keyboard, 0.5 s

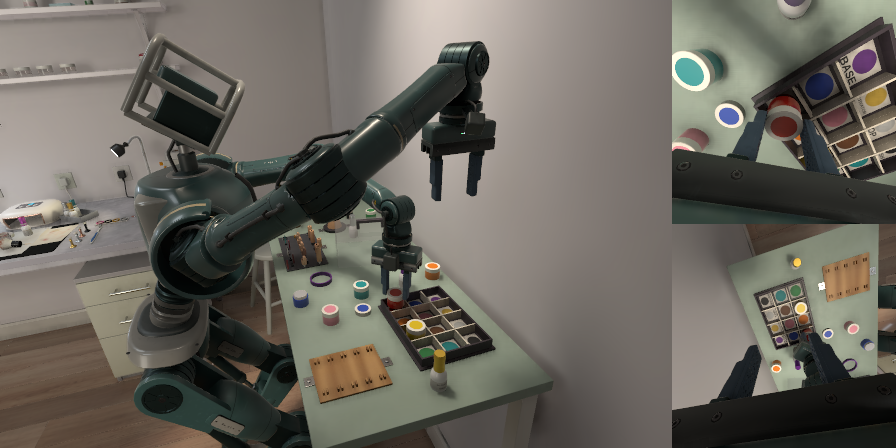R 194 235 633, -1 100 1, -98 0 -20, 57. L 106 535 768, -4 100 -6, 87 0 -49, 40. Base. Camera 596, -3 41 91, 100 7 0

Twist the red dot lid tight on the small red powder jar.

L> f16 z13
